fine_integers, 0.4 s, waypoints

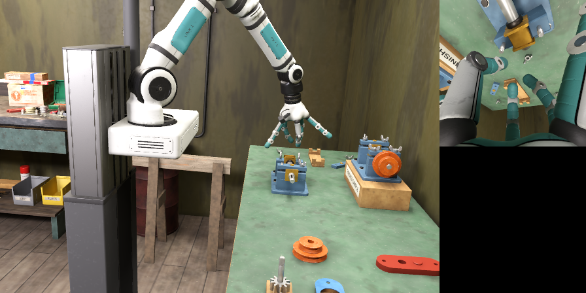R 512 325 142, 18 12 -98, -15 98 9, 34, tips 0 -25 147, 112 -36 130, 15 20 147, -15 20 146, -113 -37 129. Base. Camera 383 -1161 528, -10 96 -28, 99 11 4
51209,32492,14240,-2127,29432,1591,3399,0,-2521,14683,11219,-3649,12981,1458,2029,14669,-1459,2003,14635,-11263,-3713,12924,0,0,0

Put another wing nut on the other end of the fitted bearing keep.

51577,39297,8874,-3352,30772,410,3399,0,-2464,14609,11328,-3694,12951,1441,2070,14715,-1455,2015,14643,-11256,-3730,12922,2,-11,-2
